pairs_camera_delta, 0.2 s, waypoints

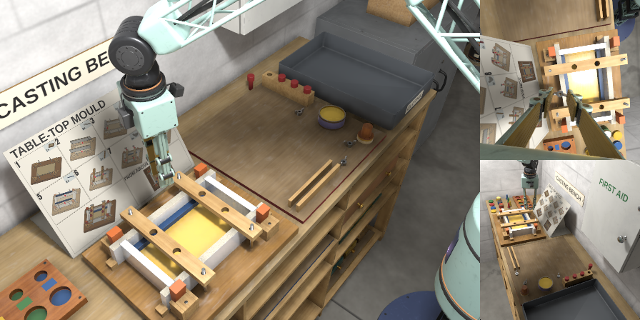R -187 27 1118, 2 71 70, 52 59 -62, 37. Camera 996, 0 -72 -70

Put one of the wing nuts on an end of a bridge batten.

position x=-46 y=+25 z=-18 rotation rx=-0.3 ry=-0.8 rz=+0.8 grip=-6
